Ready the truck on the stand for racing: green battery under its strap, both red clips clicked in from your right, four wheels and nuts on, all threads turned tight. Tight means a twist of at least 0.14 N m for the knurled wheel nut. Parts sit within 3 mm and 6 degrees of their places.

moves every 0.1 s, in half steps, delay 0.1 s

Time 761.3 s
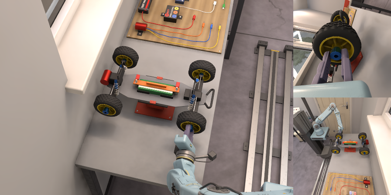C556 R537796410526500597531595492024e539729316

R491498503518500567500
R496498502510500533500
R500500500504502512500
R500500500
hold
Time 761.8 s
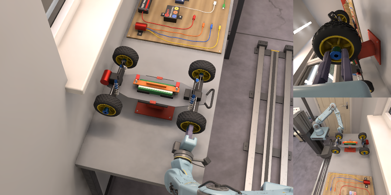C556 R536796411526499596481598506023e539729317

hold
R497500501506500523500
R496500502512500544500
R497498501511500538500
R499500502506500523500
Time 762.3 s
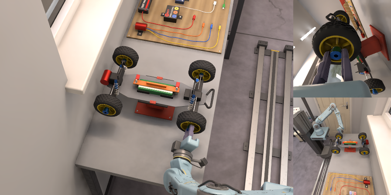C556 R535796411527499596463592511024e539729318

R500500500
R500500500
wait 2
R500500500500500500511
R498502499
R497504501
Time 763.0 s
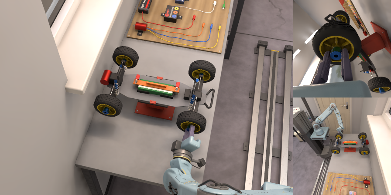C556 R535796411527499596457590513024e539729318

R496506499
R494506487
R492502473
R492500466
R492500468
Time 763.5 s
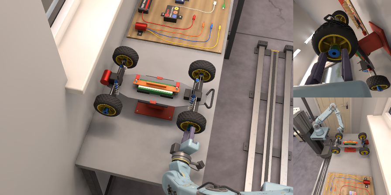C556 R534797408527499596457590513035e539730316

R493500481
hold
hold
hold
R481492490482492505537
